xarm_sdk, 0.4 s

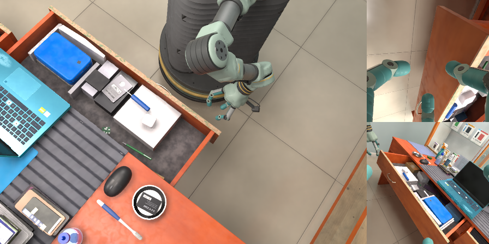R 452 -124 401, 2 99 -12, 100 -2 -2, 142, tips 0 -82 147, 71 41 147, -71 41 147. L 138 530 94, 46 14 -88, 8 98 19, 51, tips 0 34 147, 29 -17 147, -29 -17 147. Camera 437 941 1321, -13 -29 -95, -99 14 9
right.set_servo_cartesian([451.6, -124.5, 400.9, -170.2, -82.9, 79.0])
right.set_gripper_position(850)
right.move_thumb(0.0, -81.8, 146.7)
right.move_index(70.7, 40.8, 146.7)
right.move_middle(-70.7, 40.8, 146.7)
left.set_servo_cartesian([138.4, 530.2, 93.9, 167.6, 25.8, 169.8])
left.set_gripper_position(305)
left.move_thumb(0.0, 33.8, 146.5)
left.move_index(29.0, -16.9, 146.9)
left.move_middle(-28.7, -16.6, 146.9)

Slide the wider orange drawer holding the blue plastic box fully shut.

right.set_servo_cartesian([451.7, -124.3, 400.9, -170.5, -83.0, 79.3])
left.set_servo_cartesian([147.2, 529.8, 57.2, 170.8, 34.0, 187.2])
left.set_gripper_position(306)
left.move_thumb(0.0, 33.4, 147.2)
left.move_index(29.2, -17.2, 147.0)
left.move_middle(-28.6, -16.5, 147.0)
